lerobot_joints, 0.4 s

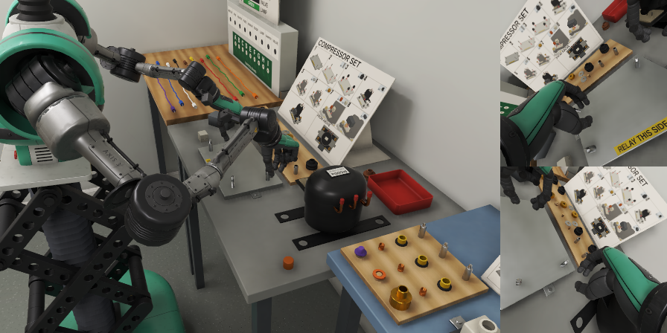R joints 43 51 -47 108 55 -60 9, 510 -160 879, 0 0 -100, 82 58 0, 17, tips 16 31 124, 24 63 125, 6 63 125, -10 39 63, -22 40 58. L joints 50 35 -64 116 22 -85 62, 467 53 877, 0 2 -100, -100 8 0, 22, tips 15 -29 124, 24 -66 125, 7 -66 126, -10 -41 62, -21 -39 57. Torso joints 276. Base. Camera 127 -993 1485, 30 78 -55, 93 -36 -1
{"right_j1.pos": 42.8, "right_j2.pos": 51.3, "right_j3.pos": -47.0, "right_j4.pos": 107.9, "right_j5.pos": 55.3, "right_j6.pos": -59.9, "right_j7.pos": 8.7, "right_grip.pos": 18, "right_thumb_x.pos": 15.5, "right_thumb_y.pos": 31.0, "right_thumb_z.pos": 124.1, "right_index_x.pos": 23.8, "right_index_y.pos": 62.7, "right_index_z.pos": 125.1, "right_middle_x.pos": 6.5, "right_middle_y.pos": 63.1, "right_middle_z.pos": 125.2, "right_ring_x.pos": -9.5, "right_ring_y.pos": 39.1, "right_ring_z.pos": 62.7, "right_little_x.pos": -21.6, "right_little_y.pos": 39.7, "right_little_z.pos": 57.7, "left_j1.pos": 49.6, "left_j2.pos": 35.1, "left_j3.pos": -64.2, "left_j4.pos": 116.1, "left_j5.pos": 22.2, "left_j6.pos": -85.1, "left_j7.pos": 62.1, "left_grip.pos": 23, "left_thumb_x.pos": 15.1, "left_thumb_y.pos": -28.7, "left_thumb_z.pos": 124.1, "left_index_x.pos": 24.3, "left_index_y.pos": -65.8, "left_index_z.pos": 125.1, "left_middle_x.pos": 6.6, "left_middle_y.pos": -65.9, "left_middle_z.pos": 125.6, "left_ring_x.pos": -9.7, "left_ring_y.pos": -41.0, "left_ring_z.pos": 61.6, "left_little_x.pos": -21.4, "left_little_y.pos": -39.1, "left_little_z.pos": 57.2, "t1.pos": 276.1, "forward.pos": 0.0, "left.pos": 0.0, "turn_left.pos": 0.0}

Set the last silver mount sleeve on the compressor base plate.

{"right_j1.pos": 42.8, "right_j2.pos": 51.3, "right_j3.pos": -47.0, "right_j4.pos": 107.9, "right_j5.pos": 55.3, "right_j6.pos": -60.0, "right_j7.pos": 8.7, "right_grip.pos": 18, "right_thumb_x.pos": 15.6, "right_thumb_y.pos": 30.8, "right_thumb_z.pos": 124.2, "right_index_x.pos": 23.8, "right_index_y.pos": 62.7, "right_index_z.pos": 125.1, "right_middle_x.pos": 6.6, "right_middle_y.pos": 63.7, "right_middle_z.pos": 125.2, "right_ring_x.pos": -9.9, "right_ring_y.pos": 40.2, "right_ring_z.pos": 65.2, "right_little_x.pos": -20.8, "right_little_y.pos": 38.8, "right_little_z.pos": 59.7, "left_j1.pos": 56.8, "left_j2.pos": 25.3, "left_j3.pos": -64.5, "left_j4.pos": 96.7, "left_j5.pos": 32.0, "left_j6.pos": -71.1, "left_j7.pos": 41.7, "left_grip.pos": 23, "left_thumb_x.pos": 15.2, "left_thumb_y.pos": -28.5, "left_thumb_z.pos": 124.1, "left_index_x.pos": 24.2, "left_index_y.pos": -65.9, "left_index_z.pos": 125.1, "left_middle_x.pos": 6.6, "left_middle_y.pos": -66.7, "left_middle_z.pos": 125.6, "left_ring_x.pos": -9.8, "left_ring_y.pos": -41.1, "left_ring_z.pos": 64.5, "left_little_x.pos": -21.4, "left_little_y.pos": -39.1, "left_little_z.pos": 59.1, "t1.pos": 276.1, "forward.pos": 0.1, "left.pos": 0.2, "turn_left.pos": 0.0}
